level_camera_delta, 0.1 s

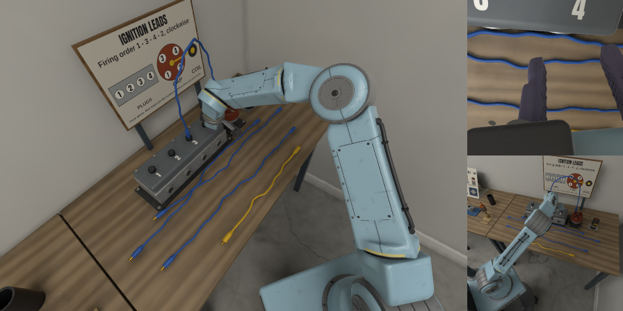R -114 548 548, -21 94 28, 34 -19 92, 44. Base. Camera 711, -5 79 61, 100 6 0

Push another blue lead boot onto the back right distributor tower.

R527508516499489486500 B500500500
